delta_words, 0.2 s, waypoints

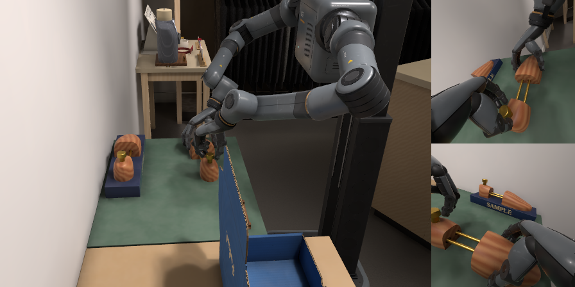R -36 674 1294, 8 91 -42, -99 1 -17, 76, tips 17 0 124, 28 93 125, 6 94 124, -17 92 121. L -3 617 1128, 2 100 0, 86 -2 -51, 30, tips 17 -23 123, 26 -70 124, 6 -70 124, -13 -40 66. Base. Camera 703, 1 46 89, 100 -2 0

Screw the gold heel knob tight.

R right 0 tipaway 0 close 15t503535497i502481500m499489499r497495500 L left 2 away 1 ccw 25 tipleft 1 close 1t500500500i500501500m500501500r500500500 B500500500
